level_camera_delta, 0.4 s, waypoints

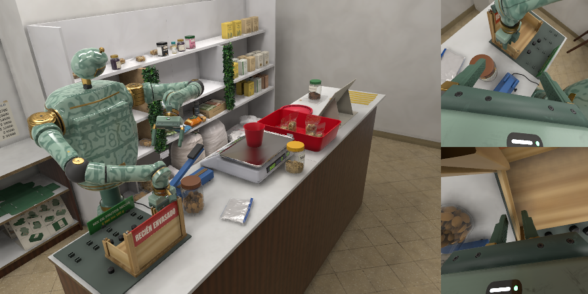R -275 871 1148, -1 100 1, -61 0 -79, 28. L -270 635 1348, -14 72 -68, -98 0 19, 110. Base. Camera 942, -2 44 90, 100 5 0

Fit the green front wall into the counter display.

R474456503500483500500 L500500500 B500500500
